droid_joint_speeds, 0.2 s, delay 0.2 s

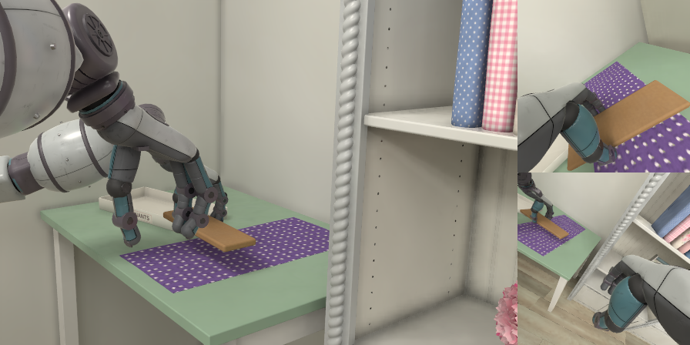R joints -47 89 64 135 60 -63 50, 530 -391 256, 0 0 -100, 100 1 0, 52, tips 22 22 153, 30 94 155, 6 94 154. L joints 62 13 -33 80 14 -79 30, 876 77 84, 0 1 -100, -100 -1 0, 79, tips 21 -10 153, 30 -109 155, 6 -110 154. Torso joints 507. Base. Camera 193 -1047 496, 59 78 -22, 80 -60 2

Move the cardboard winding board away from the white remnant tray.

[0.01, -0.09, 0.01, 0.03, 0.01, 0.01, -0.06, 0.56, 0.000, 0.000, 0.000, 0.000, 0.000, 0.000, 0.000, 0.000, 0.000, -0.01, 0.00, -0.01, 0.08, -0.03, -0.05, 0.03, 0.46, 0.000, 0.000, 0.000, 0.000, 0.000, 0.000, 0.000, 0.000, 0.000, 0.000, 0.007, 0.007, 0.00]
